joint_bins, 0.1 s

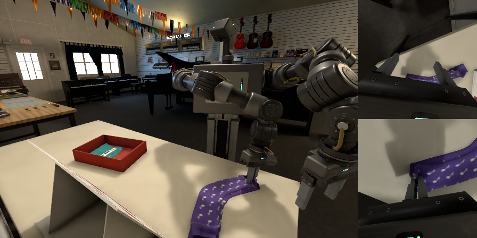R joints 93 -24 -113 71 -74 7 -25, 455 110 815, 7 -11 -99, 51 -85 13, 5. L joints 107 6 -137 50 -65 47 -14, 664 216 937, -9 -5 -99, 51 -86 0, 90. Torso joints 687. Base. Camera 1067 -31 1254, -92 -23 -30, -23 97 -2

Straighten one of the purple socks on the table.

128 128 128 128 128 128 128 15 128 128 128 128 128 128 128 210 128 128 128 128
